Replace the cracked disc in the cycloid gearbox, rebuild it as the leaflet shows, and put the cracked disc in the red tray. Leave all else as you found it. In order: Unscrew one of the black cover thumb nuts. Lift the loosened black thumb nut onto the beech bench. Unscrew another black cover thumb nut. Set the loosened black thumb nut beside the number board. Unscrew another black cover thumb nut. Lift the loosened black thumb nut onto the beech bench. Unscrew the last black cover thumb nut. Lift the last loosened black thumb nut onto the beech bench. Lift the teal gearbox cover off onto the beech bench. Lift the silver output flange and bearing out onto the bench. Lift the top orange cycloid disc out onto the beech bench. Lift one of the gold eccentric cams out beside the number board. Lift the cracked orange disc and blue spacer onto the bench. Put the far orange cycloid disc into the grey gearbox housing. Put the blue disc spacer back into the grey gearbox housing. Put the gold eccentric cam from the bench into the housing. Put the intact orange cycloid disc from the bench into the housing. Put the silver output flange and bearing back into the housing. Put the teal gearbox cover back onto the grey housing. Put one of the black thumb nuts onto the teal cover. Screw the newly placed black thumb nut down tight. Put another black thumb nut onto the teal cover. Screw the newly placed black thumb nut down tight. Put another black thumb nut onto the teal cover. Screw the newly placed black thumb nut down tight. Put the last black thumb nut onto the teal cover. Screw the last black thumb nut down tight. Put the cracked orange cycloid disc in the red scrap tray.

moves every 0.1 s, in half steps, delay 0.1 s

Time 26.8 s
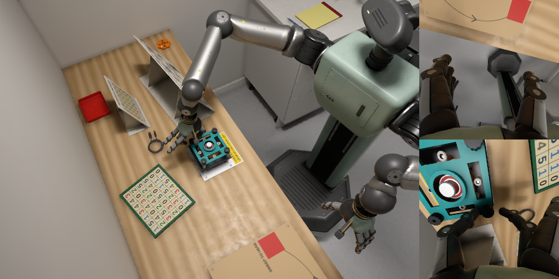C559 R473771419495600499405495470036t500472645i523603629m500526647r477603629e507680484 L595732317500600500440500580126t500576645i523426647m500426647r477426647e669649313

hold
hold
Rt500507500i500501499m500490500r500501499
Rm500488500
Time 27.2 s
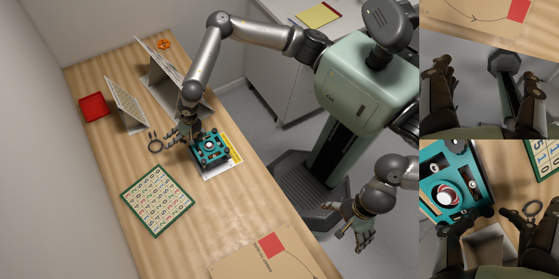C559 R473771419495600500402495481036t500472645i523603629m500526647r477603629e506680484 L595732317500600500440500580126t500576645i523426647m500426647r477426647e669649313

Rm500488500
Rt500503500
Rt500503500m500494499
Rt500504500m500491498
Rt500505500m500488497
Rt500506499m500486495
Rt500507498m500484494
